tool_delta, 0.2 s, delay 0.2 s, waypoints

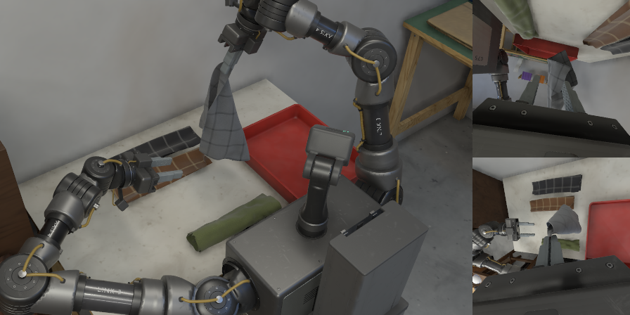R 5 816 1169, -37 93 -2, 64 27 72, 2. L -128 1039 1045, 78 34 52, -55 0 83, 45. Base. Camera 1212, 2 69 72, 100 -3 0

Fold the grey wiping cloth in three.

R501496502507493474498 L504498513500497501499 B500500500
